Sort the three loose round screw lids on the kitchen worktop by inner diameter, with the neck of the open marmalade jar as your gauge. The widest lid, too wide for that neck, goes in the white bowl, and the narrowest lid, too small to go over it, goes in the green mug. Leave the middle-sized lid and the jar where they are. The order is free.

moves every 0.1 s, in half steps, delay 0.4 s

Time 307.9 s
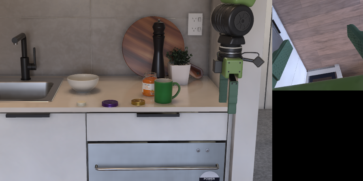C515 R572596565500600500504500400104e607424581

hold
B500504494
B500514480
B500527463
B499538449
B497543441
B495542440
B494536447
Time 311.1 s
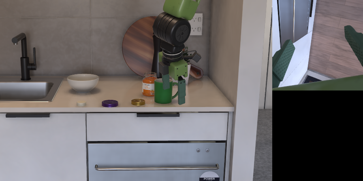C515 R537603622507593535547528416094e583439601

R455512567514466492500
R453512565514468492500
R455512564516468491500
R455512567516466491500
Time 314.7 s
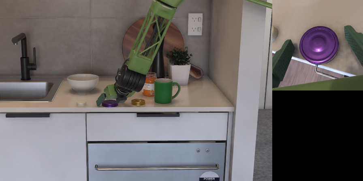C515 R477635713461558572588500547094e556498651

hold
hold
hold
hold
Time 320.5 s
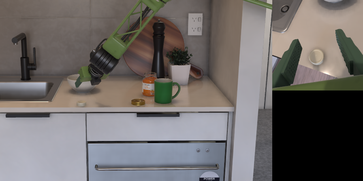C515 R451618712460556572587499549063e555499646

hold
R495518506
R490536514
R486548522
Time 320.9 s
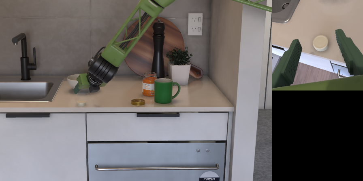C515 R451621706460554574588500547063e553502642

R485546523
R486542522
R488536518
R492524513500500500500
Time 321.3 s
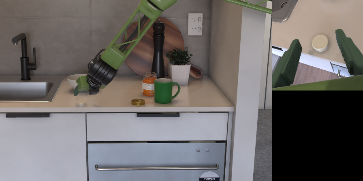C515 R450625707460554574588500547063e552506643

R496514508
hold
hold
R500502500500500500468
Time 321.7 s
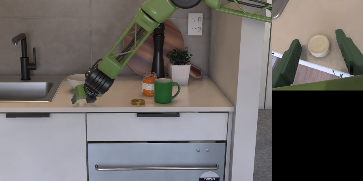C515 R447635712460554574588500547063e550517646

hold
hold
hold
hold
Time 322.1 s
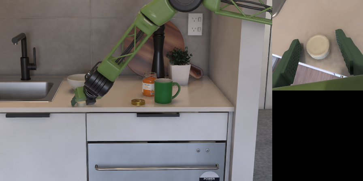C515 R447636713460554574588500547063e549519647

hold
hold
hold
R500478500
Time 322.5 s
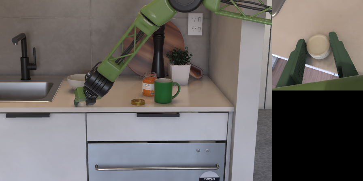C515 R447637713460554574588500547040e549519647

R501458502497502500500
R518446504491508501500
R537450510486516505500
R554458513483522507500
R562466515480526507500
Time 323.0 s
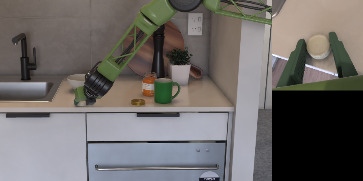C515 R447635713460554574588500547039e550517647

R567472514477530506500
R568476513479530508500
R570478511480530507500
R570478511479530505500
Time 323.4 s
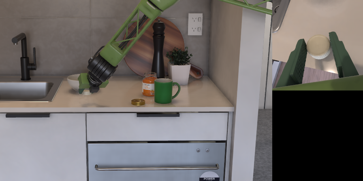C515 R456623715467561572593509535041e555500649

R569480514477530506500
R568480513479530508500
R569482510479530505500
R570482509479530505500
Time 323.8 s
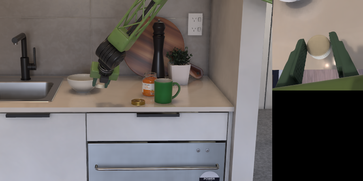C515 R471618718479570568598518511041e561488652

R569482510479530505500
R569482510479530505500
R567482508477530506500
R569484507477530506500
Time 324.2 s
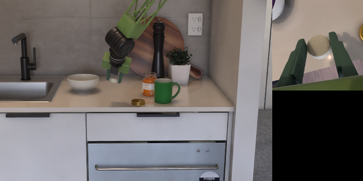C515 R484614720488579561597523489040e566479656

R567484508479530505500
R566486507479530505500
R565486505479528505500
R565488505478528504500
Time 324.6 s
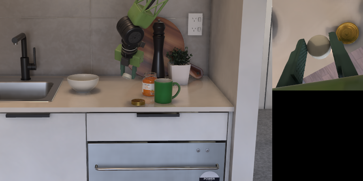C515 R501610722497588547589524461039e576467664

R565490505476528505500
R561494503476528505500
R558500502478528504500
R551508503480526502500
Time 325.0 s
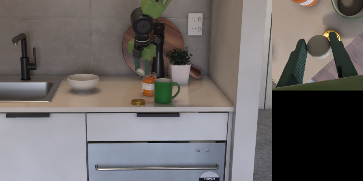C515 R514607724502594535578520441039e582461668

R546516502482520503500
R536520502487516502500
R517514500493508500500
R504506499497502500500
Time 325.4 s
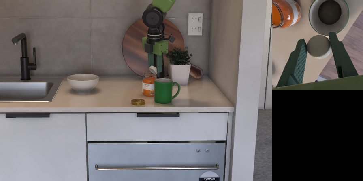C515 R528606724504598518563511423039e590455676

hold
hold
hold
hold
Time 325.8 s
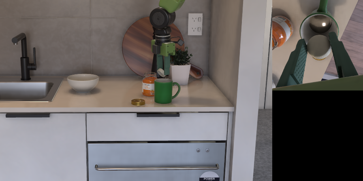C515 R535609725504600507553504415039e593455681

R502514499
R502530499
R501542502
R501544502
R501540502
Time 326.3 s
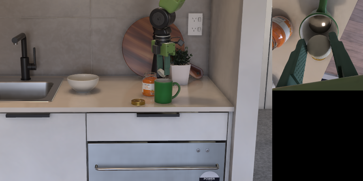C515 R535609725504600507553504415039e593456682

R501532502
R501522502
R500514500502498499510
R500506500502498499504
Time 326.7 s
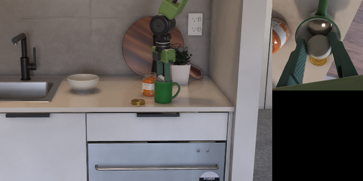C515 R536617725504600507553504415039e590461684

R500500500500500500500
hold
hold
hold
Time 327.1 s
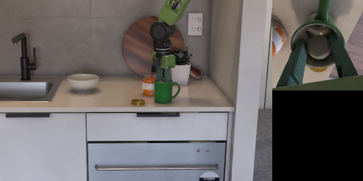C515 R536623725505600508553504416042e588464685

hold
hold
R499472498
R499444498
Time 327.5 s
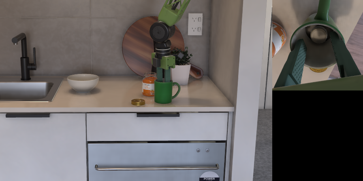C515 R536623725505600508553504416044e588464685

R501426494504498499500
R501426492509494496500
R501442484517488490500
R503460480527482486540
R503476476530480486540
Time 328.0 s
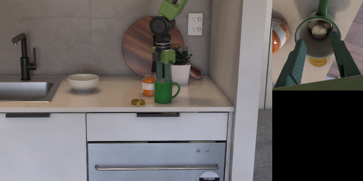C515 R536612725505599509554505416044e592457682

R504478475530480486540
R506480474530480486540
R505482472530480486538
R503480470528478487500
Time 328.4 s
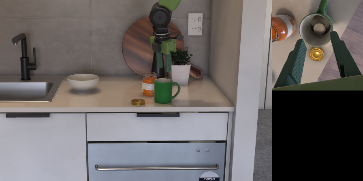C515 R536603721510597524563512423048e592451674

R503480470526476489500
R504482468527476490500
R504482468527476490500
R504482468525478490500
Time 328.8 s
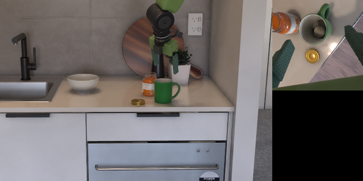C515 R537599715514588546576521438102e589448661

R503486473521480492500
R502490479515484494500
R503492483512488496500
hold
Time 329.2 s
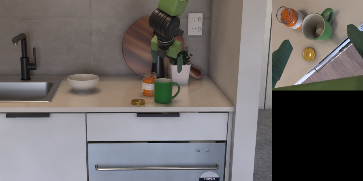C515 R538594708509575565587526458104e586446650

R500500497502498499500
hold
hold
hold
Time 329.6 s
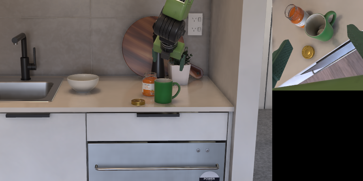C515 R539592703504567574592526471104e584445643

hold
hold
hold
hold
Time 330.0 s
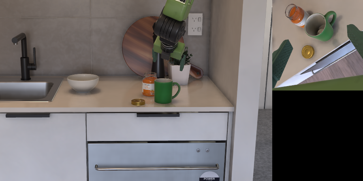C515 R539592703504567574592526471104e584445643

hold
hold
hold
hold
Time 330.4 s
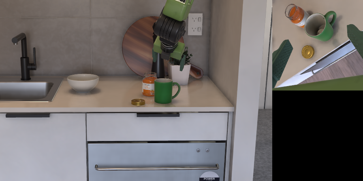C515 R539592703504567574592526471104e584445643

hold
hold
hold
hold
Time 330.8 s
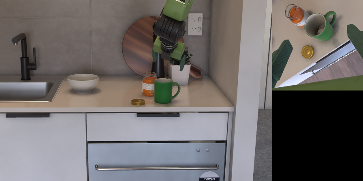C515 R539592703504567574592526471104e584445643

done
